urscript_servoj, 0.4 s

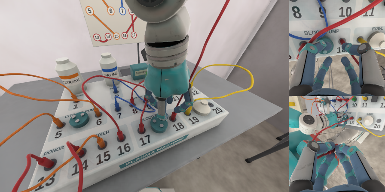R joints 125 79 -116 106 -23 70 -38, 380 -213 1173, -22 57 -79, -45 -78 -44, 7, tips 0 -14 122, 4 0 122, 0 6 122, -14 0 121. L joints 113 13 -112 106 -91 37 92, 325 -58 897, 9 -19 -98, 92 -37 15, 31, tips 0 22 123, 23 0 124, 0 -23 123, -22 0 123. Torso joints 476. Base. Head 0 41. Camera 161 0 1077, 75 0 -66, 0 -100 0
servoj([2.1751, 1.3765, -2.0168, 1.8477, -0.3943, 1.2238, -0.6584]) # right
rq_move(241) # right
set_thumb([0.000, -0.014, 0.122]) # right
set_index([0.004, 0.000, 0.122]) # right
set_middle([0.000, 0.006, 0.122]) # right
set_ring([-0.014, 0.000, 0.121]) # right
servoj([1.9649, 0.2191, -1.9554, 1.8446, -1.5913, 0.6518, 1.6053]) # left
rq_move(192) # left
set_thumb([0.000, 0.022, 0.123]) # left
set_index([0.023, 0.000, 0.124]) # left
set_middle([0.000, -0.023, 0.123]) # left
set_ring([-0.022, 0.000, 0.123]) # left
set_torso([0.476])
set_base([0.000, 0.000, 0.0000])
set_head([0.0010, 0.7162])

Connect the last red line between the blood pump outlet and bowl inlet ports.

servoj([2.0528, 1.3648, -2.0429, 1.8779, -0.4454, 1.1169, -0.7416]) # right
rq_move(255) # right
set_thumb([-0.001, -0.004, 0.116]) # right
set_index([-0.015, 0.000, 0.109]) # right
set_middle([0.000, -0.014, 0.109]) # right
set_ring([0.002, 0.004, 0.111]) # right
servoj([2.1137, 0.4414, -1.8804, 2.0723, -1.4605, 0.7020, 1.5549]) # left
rq_move(174) # left
set_thumb([0.000, 0.027, 0.123]) # left
set_index([0.027, 0.000, 0.124]) # left
set_middle([0.000, -0.027, 0.123]) # left
set_ring([-0.027, 0.000, 0.123]) # left
set_base([0.000, 0.000, 0.0005])
